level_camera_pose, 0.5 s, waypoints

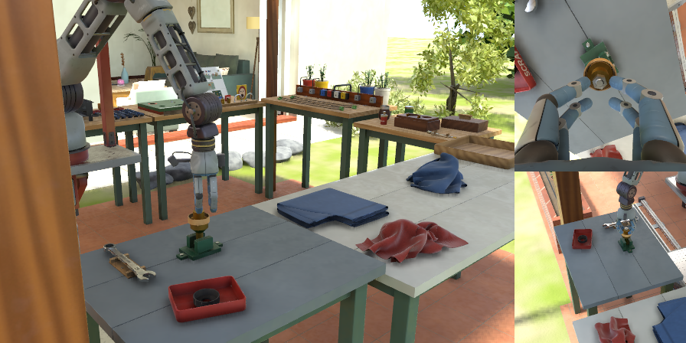R -133 456 1215, 1 100 0, -17 0 98, 27, tips 19 -21 146, 18 21 147, -18 21 146, -18 -21 146. Camera 590, 0 29 96, 100 0 0
R467614554501600500483500598027t500500500i500500500m500500500r500500500

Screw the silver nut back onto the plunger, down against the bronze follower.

R466614555500600499443501582027i500499500
